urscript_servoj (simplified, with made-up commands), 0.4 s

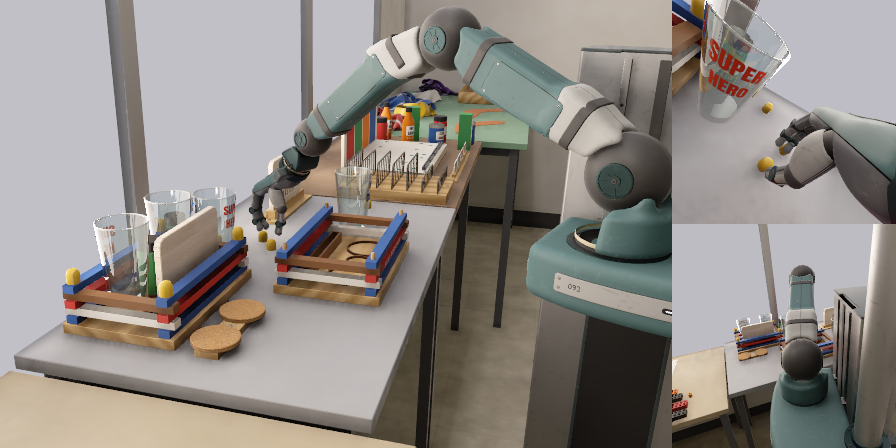R joints 95 54 75 14 0, 14 -706 852, 0 0 -100, -9 -100 0, 32, tips 15 23 125, 24 70 125, 6 70 125. Torso joints 608. Base. Camera 1012 196 1312, -77 -56 -32, -59 81 1
servoj([1.6577, 0.9501, 1.3116, 0.2370, -0.0011])
rq_move(170)
set_thumb([0.015, 0.023, 0.125])
set_index([0.024, 0.070, 0.125])
set_middle([0.006, 0.070, 0.125])
set_torso([0.608])
set_base([0.000, 0.000, 0.0000])

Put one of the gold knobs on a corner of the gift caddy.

servoj([1.6584, 0.9864, 1.3134, 0.1976, -0.0023])
rq_move(171)
set_index([0.024, 0.071, 0.125])
